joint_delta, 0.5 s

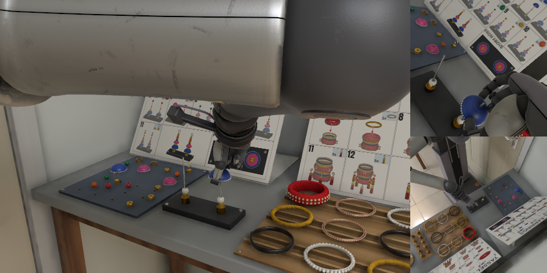R joints 83 86 78 123 66 37 -136, 441 -215 879, -4 25 -97, 99 13 -1, 21, tips 14 16 91, 14 62 92, 6 37 56, -8 35 50. Torso joints 770. Base. Camera -114 -461 1143, 86 42 -29, 43 -90 -3

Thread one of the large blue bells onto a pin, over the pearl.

R457464455459408428559485t500503499i501495499m500500500r500500500 B500500500
